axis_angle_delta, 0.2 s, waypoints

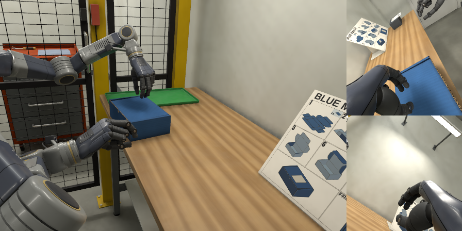R 436 -179 979, 91 -1 -42, 42 -1 91, 17, tips 15 31 125, 24 63 126, 6 63 125, -10 40 66, -21 39 60. L 597 131 991, 0 0 -100, -17 99 0, 29, tips 15 -25 124, 24 -69 125, 6 -70 126, -10 -40 66, -22 -39 59. Base. Camera 229 -755 1321, 47 79 -40, 87 -49 6

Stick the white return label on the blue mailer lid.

right position: 0.1 0.0 -0.1; rotation: 0.42 0.60 0.68 0.1; gripper: 1.7; thumb: 0.0 0.0 0.0; index: 0.0 0.0 0.0; middle: 0.1 0.0 0.0; ring: 0.0 0.0 0.0; little: 0.0 0.0 -0.1
left position: 0.1 0.0 -0.1; rotation: 0.63 0.38 0.67 0.1; gripper: 3.0; thumb: 0.0 0.1 0.0; index: 0.0 0.0 0.0; middle: 0.0 0.0 0.0; ring: -0.1 0.0 0.0; little: 0.0 0.0 0.0
base: -2.3 -5.0 -1.3
